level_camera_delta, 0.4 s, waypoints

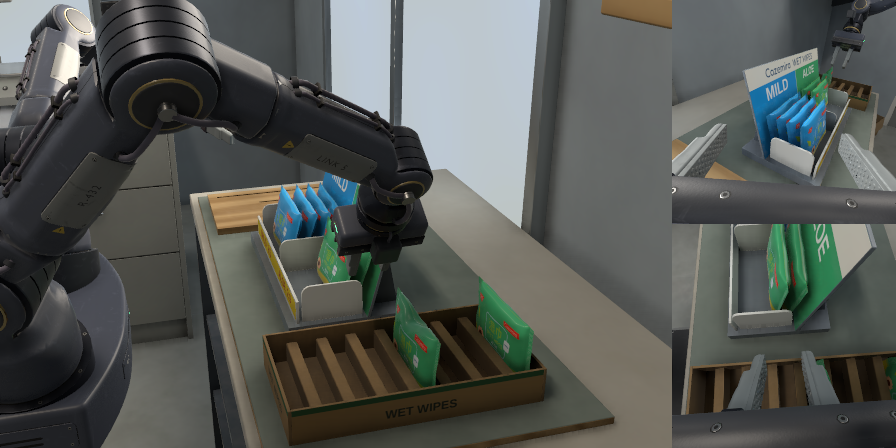R 37 448 941, -12 81 58, 97 -3 25, 34. L -169 408 1470, 66 19 -72, -74 0 -68, 110. Base. Camera 611, -1 38 92, 100 2 0

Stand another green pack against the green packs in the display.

R556521439501499500500 L500500500 B500500500
